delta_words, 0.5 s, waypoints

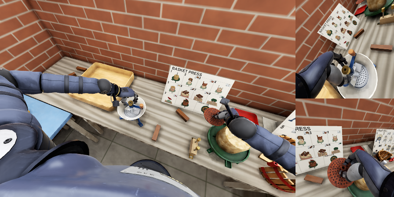R 372 545 271, -20 91 37, 88 0 48, 7, tips 16 32 125, 16 63 125, 7 45 63, -10 43 56, -22 41 51. L -109 589 380, 0 100 -1, -87 -1 -48, 38, tips 15 -20 125, 24 -74 125, 6 -73 125, -10 -41 66, -21 -40 59. Base. Head 17 55. Camera 1543, 0 82 57, 100 0 0

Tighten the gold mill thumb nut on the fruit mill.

R right 0 tipaway 0 close 7t501511497i501488496m500500500r500500500l500500501 L right 1 away 1 ccw 47 open 1t500500500i500499500m499499500r500500500l500500500 B500500500
